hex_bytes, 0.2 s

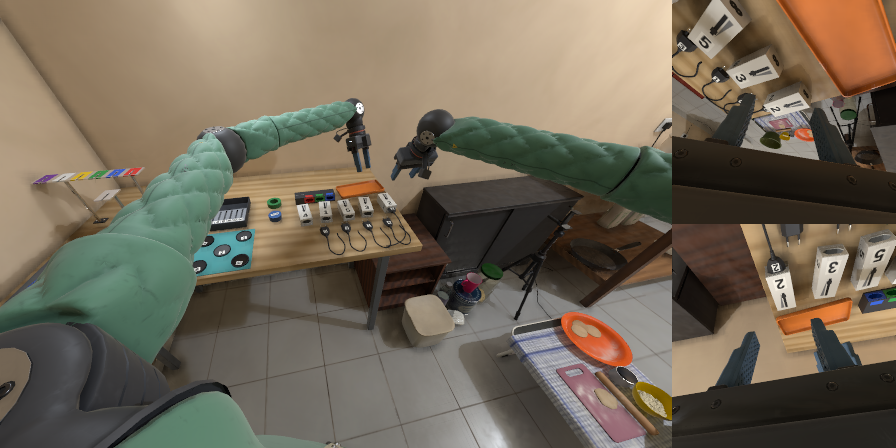R 226 356 688, -11 87 49, -97 0 -23, 58. L 111 400 842, 24 91 -35, 58 15 80, 61. Camera 545, 0 64 77, 100 0 0

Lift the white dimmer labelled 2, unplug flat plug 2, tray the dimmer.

7FB8078057FF8007FF7947679458BB86C7E79D9712
